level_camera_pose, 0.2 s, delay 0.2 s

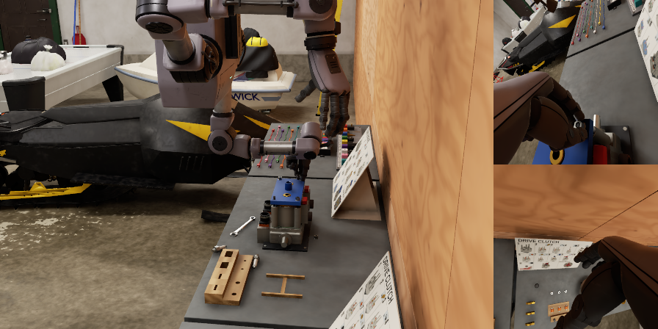R 145 301 1165, -35 89 30, 61 46 -65, 96, tips 15 -12 123, 26 105 124, 5 106 125, -16 106 122, -40 102 103. L 190 761 2001, 0 100 0, 35 0 -93, 9, tips 14 -33 125, 21 -59 126, 5 -55 126, -11 -40 66, -27 -38 59. Base. Camera 1753, -1 33 94, 100 2 0
R536575541465589530561546435096t500500500i500500500m500500500r500500500l500500500 L548690750500600500535500407009t500500500i500500500m500500500r500500500l500500500 B500500500

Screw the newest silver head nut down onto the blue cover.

L547690751500600500455499411000t502487496i499507498m500505497r500500498l500500497
